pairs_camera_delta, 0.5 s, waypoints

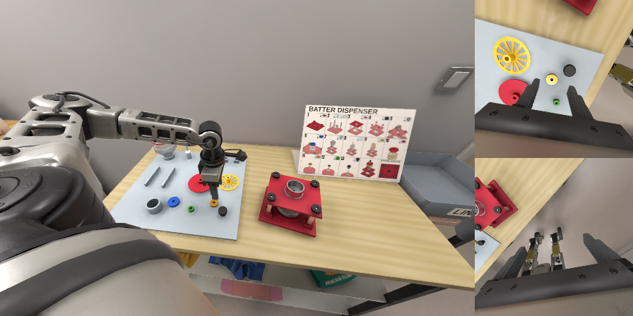R 338 114 169, 0 78 63, 78 40 -49, 110. L -69 104 539, 1 78 63, -10 63 -77, 55. Base. Head 39 39. Camera 525, 0 -78 -63

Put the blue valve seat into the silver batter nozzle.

L: position x=-173 y=+39 z=+44 rotation rx=+0.0 ry=-0.1 rz=+0.1 | base forward=+0 left=+0 turn_left=+0.0
